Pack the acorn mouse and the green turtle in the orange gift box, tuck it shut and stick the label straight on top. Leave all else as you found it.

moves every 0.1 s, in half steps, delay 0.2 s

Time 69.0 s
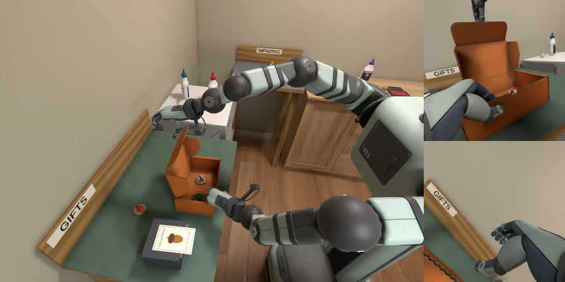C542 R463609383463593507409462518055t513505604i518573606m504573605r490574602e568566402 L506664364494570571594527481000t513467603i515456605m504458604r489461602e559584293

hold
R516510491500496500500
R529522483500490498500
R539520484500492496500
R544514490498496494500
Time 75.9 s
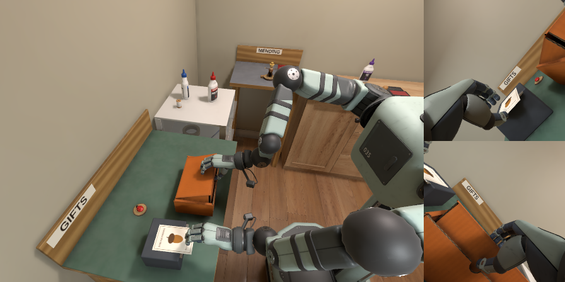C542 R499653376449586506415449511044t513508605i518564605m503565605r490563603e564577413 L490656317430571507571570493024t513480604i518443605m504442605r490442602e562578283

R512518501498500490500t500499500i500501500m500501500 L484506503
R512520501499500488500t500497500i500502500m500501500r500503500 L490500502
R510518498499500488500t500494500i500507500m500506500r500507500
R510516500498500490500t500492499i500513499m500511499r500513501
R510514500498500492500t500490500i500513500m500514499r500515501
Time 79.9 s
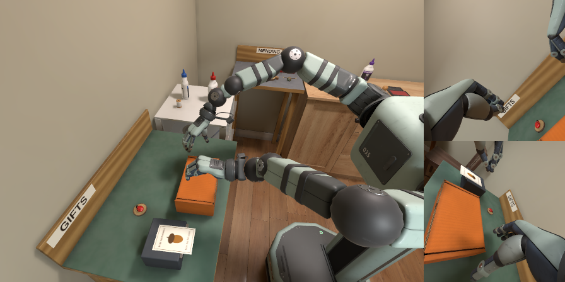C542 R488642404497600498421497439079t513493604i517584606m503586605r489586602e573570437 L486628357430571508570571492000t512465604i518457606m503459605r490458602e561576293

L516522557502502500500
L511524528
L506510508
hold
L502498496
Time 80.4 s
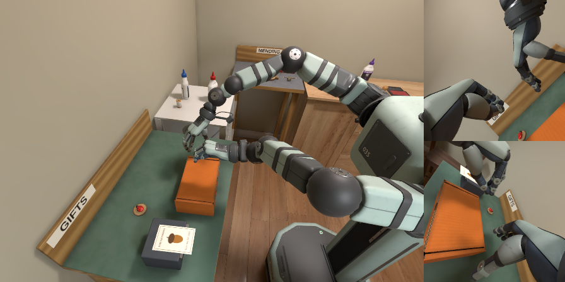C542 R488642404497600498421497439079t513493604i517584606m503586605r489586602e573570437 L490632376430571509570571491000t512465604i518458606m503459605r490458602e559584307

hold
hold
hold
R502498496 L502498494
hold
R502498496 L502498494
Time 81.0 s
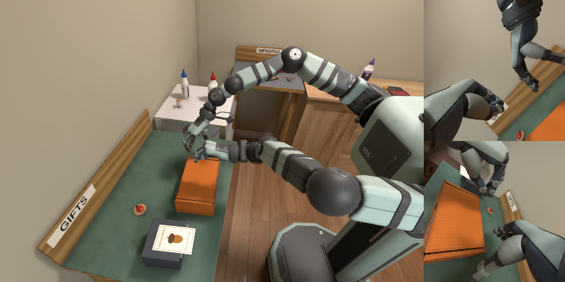C542 R488642404497600498421497439079t513493604i517584606m503586605r489586602e573570437 L490633377430571509570571491000t512465604i518458606m503459605r490458602e559584308

hold
hold
hold
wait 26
L503508468
L503518436500498500500t500499499i499500500m500498500r500497500
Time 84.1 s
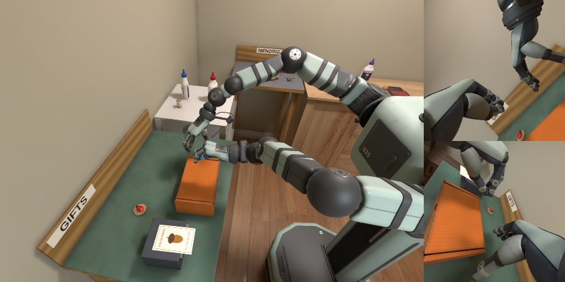C542 R488642404497600498421497439079t513493604i517584606m503586605r489586602e573570437 L490633376430571509570571491000t512465604i518458606m503459605r490458602e559584307

L502524414t500506500i500493501m500490501r500492500
L502528406t500512500i500487500m500487500r500489500
L502528402t500512500i500486500m500487500r500492499
L504526408i500487500r500491500
L503522424500498500500t500504500i500495499
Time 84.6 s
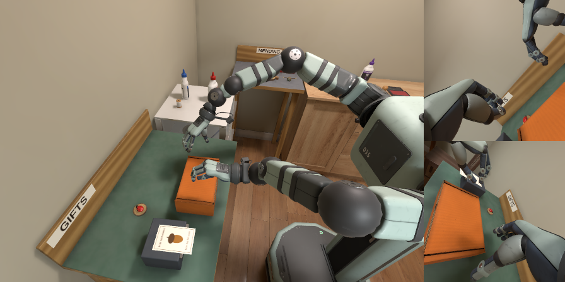C542 R488642404497600498421497439079t513493604i517584606m503586605r489586602e573570437 L490638360430571508570571492006t512470604i518452607m503451605r490451602e560580297

L503518440m500498500
L503518438
L503522428
L502526416
L500530410500498500500
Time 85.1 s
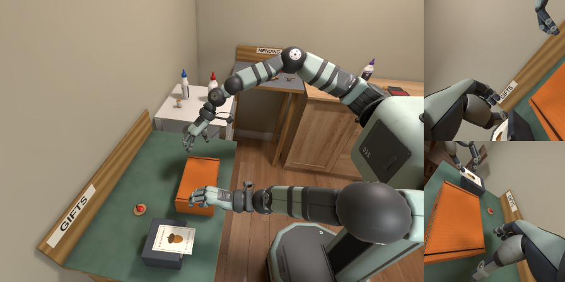C542 R488642404497600498421497439079t513493604i517584606m503586605r489586602e573570437 L491644340430571508570571493023t512479604i518443605m503442605r490442602e562572291

L498530414e497504512
L497526428
L500516456
hold
L502498498
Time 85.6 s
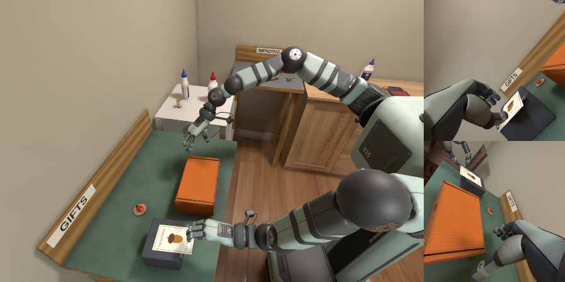C542 R488642404497600498421497439079t513493604i517584606m503586605r489586602e573570437 L490652317430571507570571493024t512479604i518443605m503442605r490442602e563569294

hold
hold
hold
L502498500
hold
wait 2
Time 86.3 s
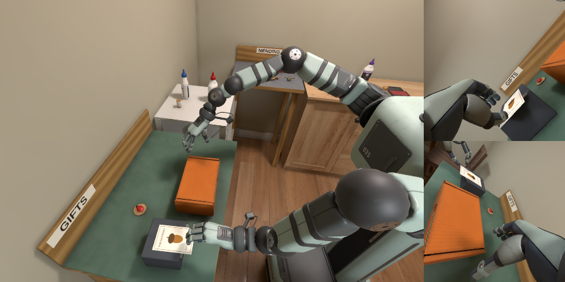C542 R488642404497600498421497439079t513493604i517584606m503586605r489586602e573570437 L490652316430571507570571493024t512479604i518443605m503442605r490442602e563570295

L502516500
L500532500
L494534502
L488522501
L484512501
L484504501
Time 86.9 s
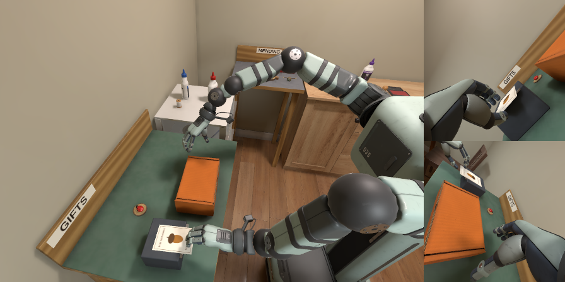C542 R488642404497600498421497439079t513493604i517584606m503586605r489586602e573570437 L490657317430571507570571493024t512479604i518443605m503442605r490442602e561575296

L490500502
hold
hold
L502498498
Lt500498500i500502500m500502500r500502500
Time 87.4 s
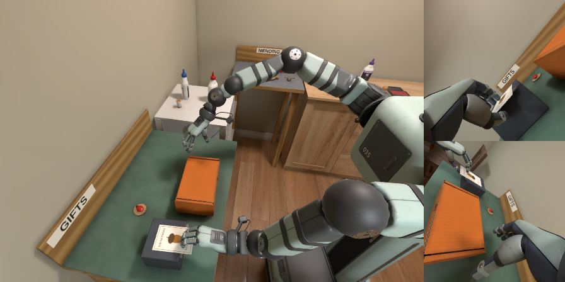C542 R488642404497600498421497439079t513493604i517584606m503586605r489586602e573570437 L486660317430571507570571493024t512479604i518443605m503442605r490442602e560578296

Lt500495500i500505500m500505500r500505500
Lt500495500i500505500m500505500
L502498500t500496500i500505500m500505500r500505500
Lt500496500i500505500m500505500r500505500
Lt500496500i500505500m500505500r500505500
Lt500496500i500506500m500505500r500505500
Lt500496500i500506500r500505500
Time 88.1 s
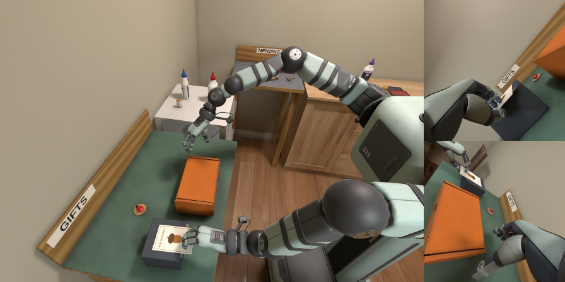C542 R488642404497600498421497439079t513493604i517584606m503586605r489586602e573570437 L486660317430571507570571493011t513473604i518449605m503449605r490449602e560577295

Lt500495500i500501500m500500499r500505500
Lt501495498i499503498m500502498r500505500
Lt501492497i499505497m500503498
Lr500502499
Lr500503499
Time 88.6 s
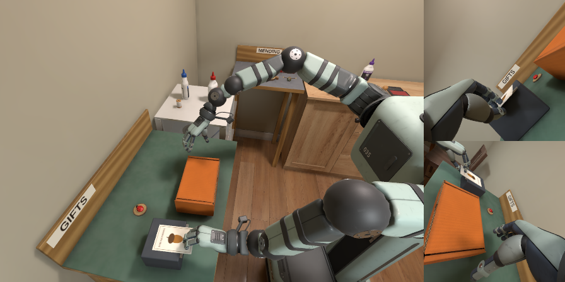C542 R488642404497600498421497439079t513493604i517584606m503586605r489586602e573570437 L486659317429570507570571493006t512471605i518453606m503452605r489455603e560577296

hold
Lt501493498i500504499m500502500r501503499
Lt501492498i500505499
L502502500t501491497m500503499
L502500500
L500496500t501490497i500506498
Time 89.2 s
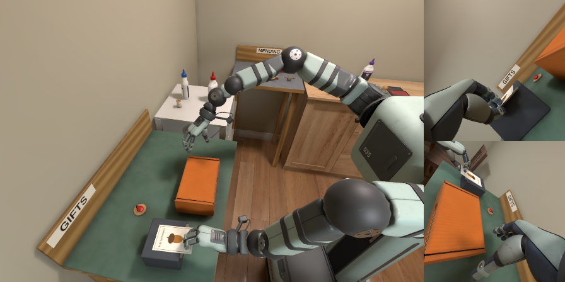C542 R488642404497600498421497439079t513493604i517584606m503586605r489586602e573570437 L486659317429570507570571493003t513469604i517455605m503453605r489456603e560577296

L500494500
L500492500
L500492500i499507497m501503499r500503499
L500492500
hold
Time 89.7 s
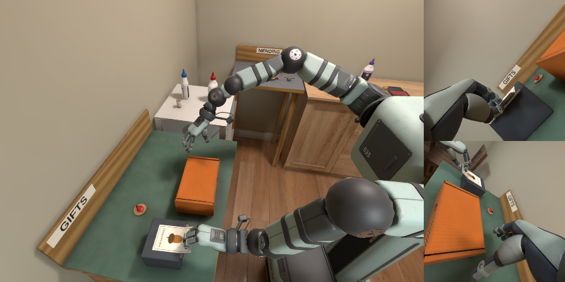C542 R488642404497600498421497439079t513493604i517584606m503586605r489586602e573570437 L486657317429570507570571493000t513466603i518455605m503455604r490456603e561576295

L502496500
hold
hold
L498484500
L492470502
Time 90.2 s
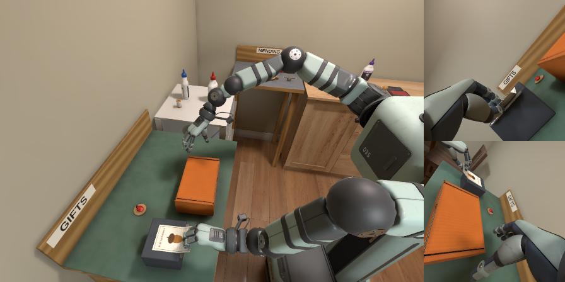C542 R488642404497600498421497439079t513493604i517584606m503586605r489586602e573570437 L485657317430571507570571493000t513467604i517457605m504456604r489457603e561575295

L490462502r501503499
L490462502i500506498
L488460501
L488458501
L486448501
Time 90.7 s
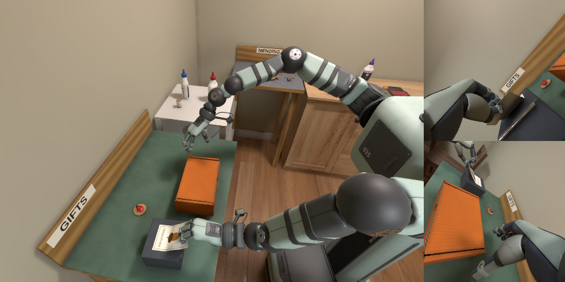C542 R488642404497600498421497439079t513493604i517584606m503586605r489586602e573570437 L483650318430571507570571493000t513466603i518457605m504456604r490460602e563570293

L486438503
L486428509
L487426519
L500446548
L515470577
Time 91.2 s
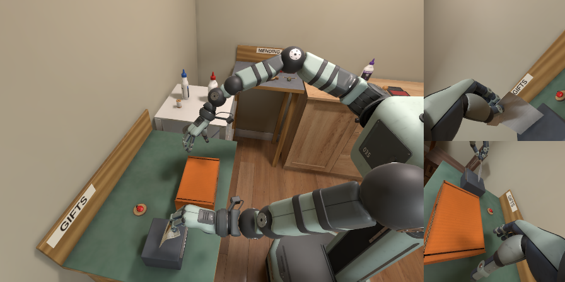C542 R488642404497600498421497439079t513493604i517584606m503586605r489586602e573570437 L478633319430571507570571493000t513466603i518457605m504456604r490460601e567561290

L524490593500502500500
L526498599
L528502597
L528504595
L528504595500502500500
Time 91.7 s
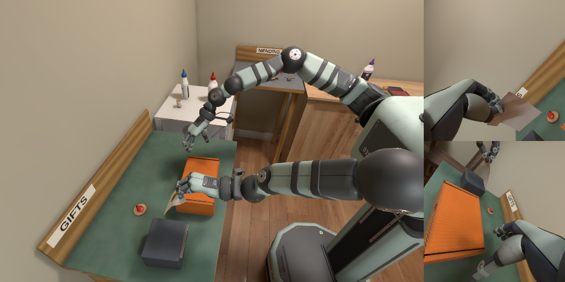C542 R488642404497600498421497439079t513493604i517584606m503586605r489586602e573570437 L481628339430571508570571492000t513466603i518457605m504456604r490460601e567560296

L528502595e488540552
L530502595e490542556
L528504591e495540562
L521516569500502502500e498538554
L514526543
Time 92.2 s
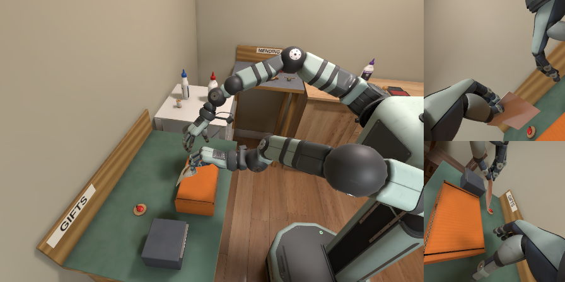C542 R488642404497600498421497439079t513493604i517584606m503586605r489586602e573570437 L488629368430571509571570492000t513466603i518457605m504456604r490460601e563569309

L507518516t502494498i499507497m500503499
L504504502500500500500
hold
L504498498
Rm500497500r500499500 L504500498
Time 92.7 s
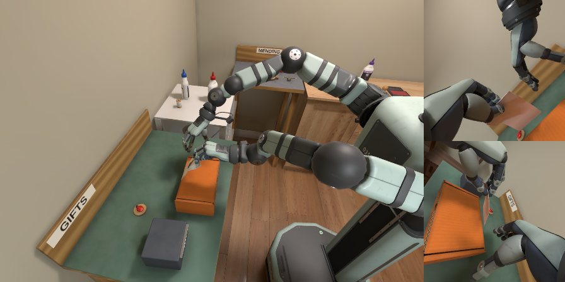C542 R488642404497600498421497439079t513493604i517584606m503586605r489586602e573570437 L490633376430571509570571491000t513466604i518458605m504456604r490460601e563575317

Rt500504500i500498499m500494500r500496500 L504512496504494500500
Rt500507500i500495499r500496500 L504524492508488498500
Rt500508500i500493499m500494500r500496500 L508528494506490498500
Rt500499500i500503499m500498500r500495500 L512526495
Rt500503500i500501500m500495500r500495500 L518522495500498502500
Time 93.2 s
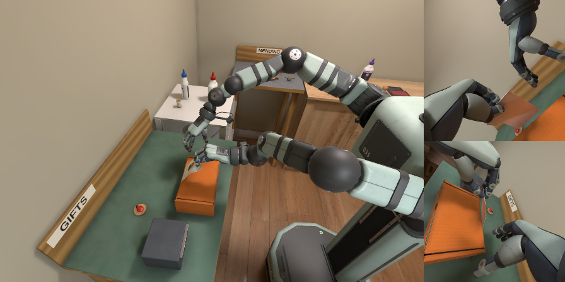C542 R488642404497600498421497439068t513499606i517579606m503580605r489582602e573570437 L490636375430571508571570497000t513466604i518458605m504456604r490460601e562579317

Rt500500499i501498499m500498500r500499500 L524522495
Rt500501499i500497499r500499500 L526522495502500504500
Rt500501499i500498499 L524524495502500506500
Rt500503500i500498500m500499500 L520524495502500508500
Rt500501500i500499500m500501500 L520526495502500508500
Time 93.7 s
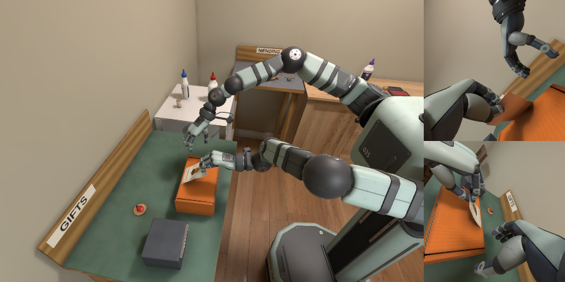C542 R488642404497600498421497439063t513501605i517578605m503576605r489578602e573570437 L495643375428569507569572499000t513466604i518458605m504456604r490460601e561585318

L518528495502500510500
R502500492 L516528497502500510500
R502504464502496498500 L514530497501500512500
R503512434502492496500 L512528497501500512500
R502520412504490496500 L506518496502500508500
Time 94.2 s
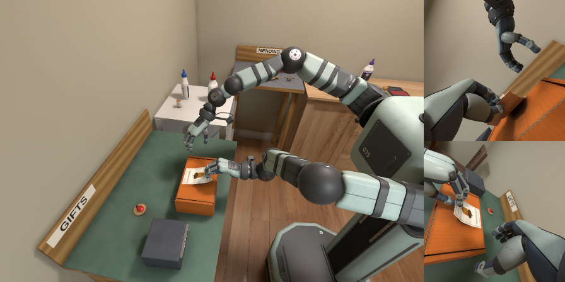C542 R488643403498600498421497439061t513502605i517576605m503577605r489578602e573571437 L499650374423563508563578500000t513466604i518458605m504456604r490460601e561593319

R502528408504488496500
R501544436504492496500
R501558470502496498500
R502546492
R504526498
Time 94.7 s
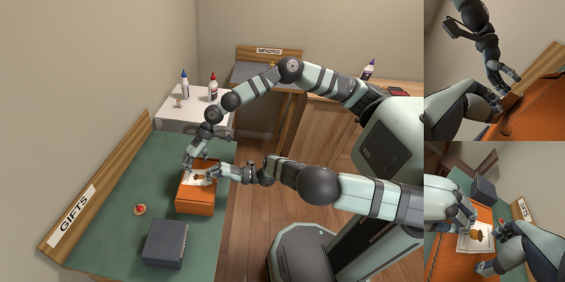C542 R488651384502600501426502432062t513502605i517576605m503577605r489578602e567574424 L500654374420559508559581500000t514467604i518458605m504456604r490459602e562597321

R504508500 L504498498
hold
Rm500500501
L502498498
R504504500 Lt501495498i499505498m500502499
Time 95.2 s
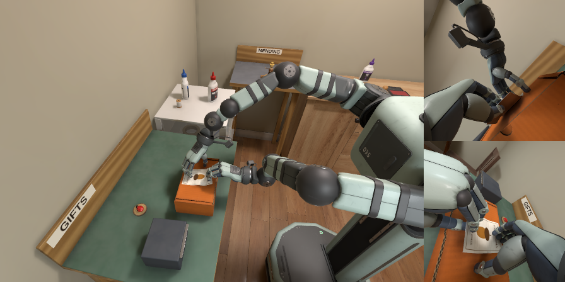C542 R488656384501600501427501432062t513502605i517576605m503577605r489578602e566578423 L500654374420559508559581500000t513467604i518458605m504456604r490460602e562597321

R504506500m500500501 L502496498t500498500i500502500m500501500
R504510500 L502494498t500501500i500499500m500499500r500499500
L502494498
L502494498i500499500m500499500r500498500
L502494498t500501500i500498500m500498500r500498500
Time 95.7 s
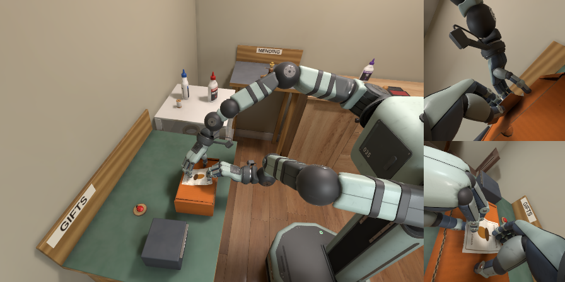C542 R487656384500600501427501432061t513502605i517576605m503576605r489578602e566579423 L500653374420559508559581500000t513468604i518458605m504456604r490460602e562597321

L502494498t500503500i500497500m500496500r500496500
L502494498t500508500i500491500m500492500r500492500
L502494498t499513500i500487501m500489501r500485501
Rm499502501 L504494498t499515499i500488500m500489501r500488500
Lt499512499r499490500
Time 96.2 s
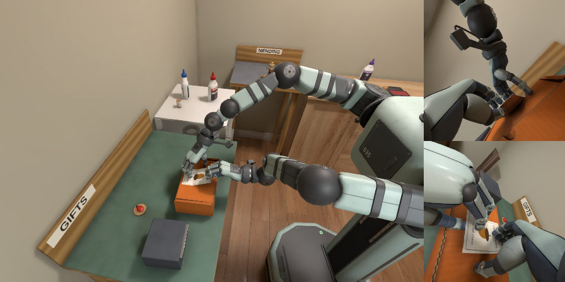C542 R487657384500600501427500432061t513502605i517576605m504576605r489578602e566579423 L500652374420559508559581500011t514474604i518451605m504450604r490453602e561596321

L508496498t499509499i499496500
Rm499504501
R504508502 L510498498t499503500
L508498498t499498500
Rm499504501 L504498498t500493501
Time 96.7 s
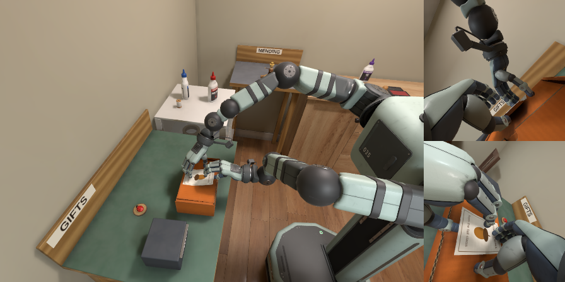C542 R488657383500600501427500432061t513502605i517576605m504575605r489578602e566579423 L501651374420559508559581500035t513488603i517441605m504440605r489440602e561596320

L504498498t500493501
L504500498
Rm499505501 L504500498
L504498498
L506498498
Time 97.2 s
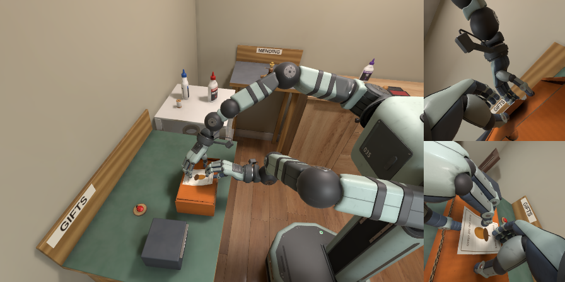C542 R488656384500600501427500432061t513502605i517576605m503576605r489578602e566579423 L502651374420559508559581500029t513482605i517441605m504440605r489440602e561596319

hold
Rm499505501 L504500496
Rm499506501 L504498496
L504498498
L504498498
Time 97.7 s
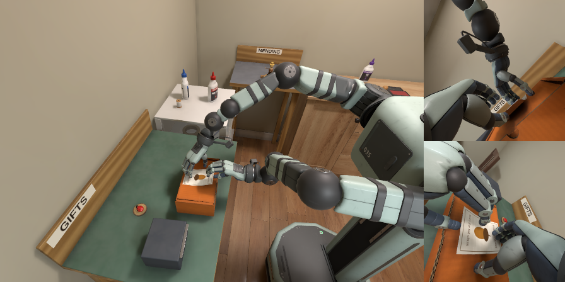C542 R488656384500600501427500432061t513502605i517576605m503576605r489578602e566579423 L503651374420559508559581500028t513481605i517441605m504440605r489440602e561597319

L506500498
L506500498
hold
Rm499507501
hold
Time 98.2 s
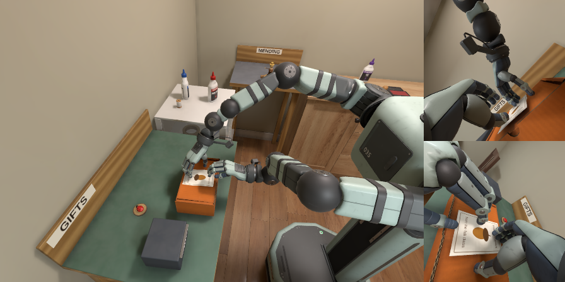C542 R488656384500600501427500432061t513502605i517576605m503576605r489578602e566579423 L504651374420559508559581500028t513481605i517441605m504440605r489440602e561598318

hold
L519486473
R504504498 L532472445498502498500
R508482492500502498500 L514466417
R515460483500506500500m499505501 L490468401496504496500
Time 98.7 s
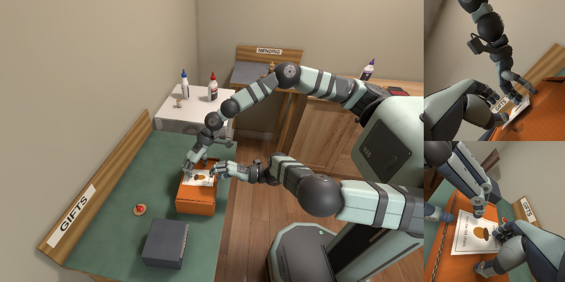C542 R488656384500600500427500432062t513502605i517576605m503577605r489578602e566579423 L507649370420559508559580499028t513481605i517441605m504440605r489440602e560598315

R527464469498510504500m500498500e511472515 L481468395494504496500
R540488460496512506500m501495499 L482468399494504496500
R531514469496508504500m501495499 L484472407496502494500
R513530487498504502500 L485476421496502494500
R504532496 L490486452
